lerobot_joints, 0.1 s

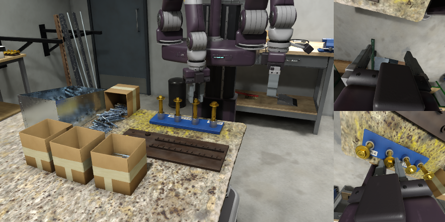R joints -37 31 25 104 1 19 3, 345 30 125, 0 1 -100, 56 -83 0, 29. L joints 20 17 21 110 0 32 -109, 388 305 214, 0 0 -100, -100 0 0, 94. Torso joints 903. Base. Camera 1328 311 509, -85 -35 -39, -37 93 -2
{"right_j1.pos": -37.4, "right_j2.pos": 31.0, "right_j3.pos": 25.1, "right_j4.pos": 104.4, "right_j5.pos": 0.7, "right_j6.pos": 18.9, "right_j7.pos": 2.7, "right_grip.pos": 31, "left_j1.pos": 19.5, "left_j2.pos": 17.4, "left_j3.pos": 21.3, "left_j4.pos": 109.5, "left_j5.pos": 0.2, "left_j6.pos": 31.6, "left_j7.pos": -109.4, "left_grip.pos": 100, "t1.pos": 903.4, "forward.pos": 0.0, "left.pos": 0.0, "turn_left.pos": 0.0}

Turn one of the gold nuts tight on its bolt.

{"right_j1.pos": -37.7, "right_j2.pos": 30.9, "right_j3.pos": 25.4, "right_j4.pos": 104.3, "right_j5.pos": -0.9, "right_j6.pos": 19.0, "right_j7.pos": -24.0, "right_grip.pos": 31, "left_j1.pos": 19.5, "left_j2.pos": 17.3, "left_j3.pos": 21.3, "left_j4.pos": 109.5, "left_j5.pos": 0.2, "left_j6.pos": 31.6, "left_j7.pos": -109.4, "left_grip.pos": 100, "t1.pos": 903.4, "forward.pos": 0.0, "left.pos": -0.1, "turn_left.pos": 0.0}
